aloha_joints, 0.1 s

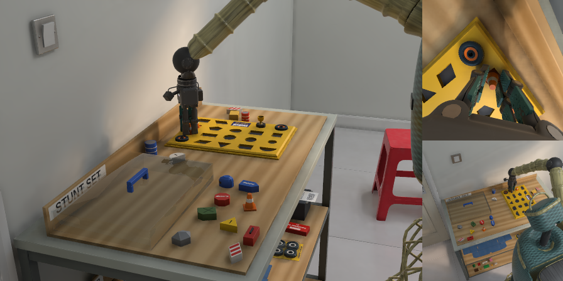R joints 117 20 24 80 -42 -48 -7, 879 -249 842, 0 1 -100, 52 -85 0, 25. Torso joints 629. Camera 295 1398 1512, 27 -88 -38, -96 -28 -3
[2.042, 0.352, 0.422, 1.391, -0.739, -0.844, -0.117, 0.23, 0.629]

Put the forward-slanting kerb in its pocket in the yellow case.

[2.054, 0.352, 0.422, 1.397, -0.736, -0.849, -0.116, 0.30, 0.629]
